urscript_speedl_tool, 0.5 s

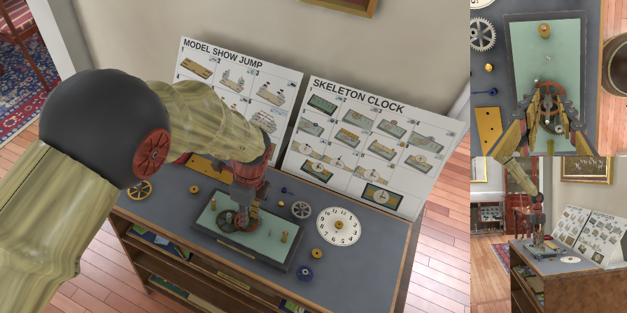R 39 812 474, 1 100 1, -46 1 -89, 28. Base. Camera 895, 1 77 64, 100 -1 0

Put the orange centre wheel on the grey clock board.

speedl(in_tool([0.001, -0.001, -0.001, 0.00, 0.00, 0.00]), a=5)
rq_move(240)
set_base([0.000, 0.000, 0.000])
